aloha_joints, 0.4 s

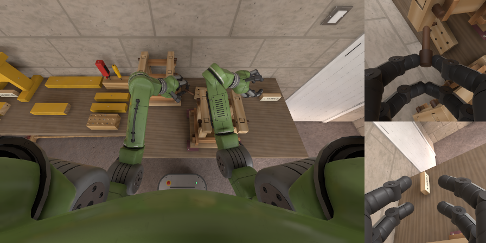R joints -12 -19 72 66 -23 -125 -130, 514 -338 351, 22 -88 -43, -87 3 -50, 30, tips 18 -23 147, 18 23 146, -18 23 147, -18 -23 146. L joints -10 -33 77 78 56 -94 -9, 538 -4 314, 53 -57 -63, -34 54 -77, 10, tips 18 13 146, 18 -13 146, -18 -6 143, -18 6 143. Torso joints 790. Base. Head 0 63. Camera 95 0 817, 45 0 -89, 0 -100 0
[-0.182, -0.580, 1.352, 1.363, 0.984, -1.647, -0.165, 0.08, 0.018, 0.013, 0.146, 0.018, -0.013, 0.146, -0.018, -0.006, 0.143, -0.018, 0.006, 0.143, -0.207, -0.330, 1.250, 1.155, -0.398, -2.180, -2.266, 0.24, 0.018, -0.023, 0.147, 0.018, 0.023, 0.146, -0.018, 0.023, 0.147, -0.018, -0.023, 0.146, 0.790, 0.000, 0.000, 0.000, 0.000, 1.100]

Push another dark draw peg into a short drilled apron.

[-0.112, -0.638, 1.141, 1.326, 1.028, -1.342, -0.226, 0.00, 0.018, 0.000, 0.140, 0.018, 0.006, 0.138, -0.018, 0.004, 0.139, -0.018, -0.004, 0.138, -0.207, -0.330, 1.250, 1.155, -0.398, -2.180, -2.266, 0.24, 0.018, -0.023, 0.147, 0.018, 0.023, 0.147, -0.018, 0.022, 0.146, -0.018, -0.022, 0.146, 0.790, 0.000, 0.000, 0.000, 0.000, 1.100]
